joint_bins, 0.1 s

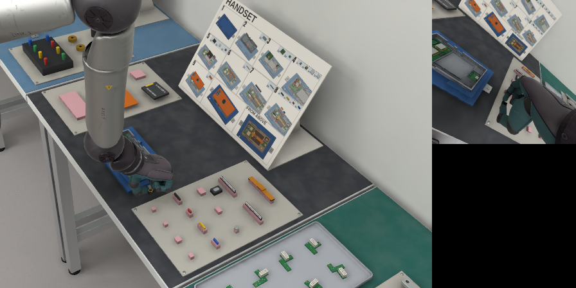R joints 48 72 13 116 -24 -36 -23, 415 -151 41, 0 0 -100, 100 -1 0, 2, tips 17 33 107, 18 57 108, 7 43 72, -10 41 64, -21 39 57. Torso joints 863. Base. Camera -64 -952 979, 48 59 -64, 81 -58 7

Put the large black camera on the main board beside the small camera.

115 128 130 131 142 123 126 2 128 128 128 128 128 128 128 128 128 128 128 128 128 128 128 128 128 128 128
